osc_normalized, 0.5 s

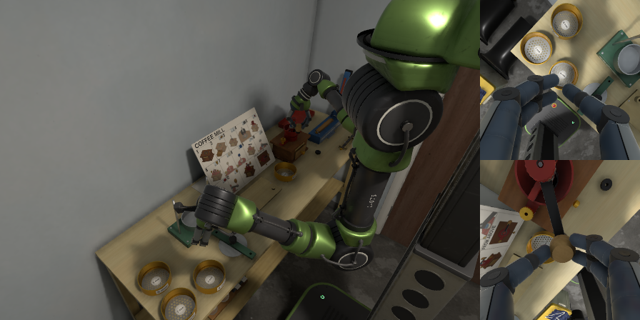R 551 -377 1028, -2 -3 -100, -76 -65 4, 21, tips 0 -18 143, 12 19 146, -12 20 146. L 403 397 1096, 25 14 -96, 64 -77 5, 4, tips 0 12 146, 12 -10 147, -12 -10 146. Base. Camera -14 707 1765, 51 -59 -62, -76 -65 -1

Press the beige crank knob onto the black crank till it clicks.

[-0.003, 0.000, -0.058, 0.000, 0.000, 0.000, 0.90, 0.000, 0.000, 0.000, 0.000, 0.000, 0.000, 0.000, 0.000, 0.000, -0.002, 0.003, 0.000, 0.000, 0.000, 0.000, 0.93, 0.000, 0.000, 0.000, 0.000, 0.000, 0.000, 0.000, 0.000, 0.000, 0.000, 0.000, 0.000]
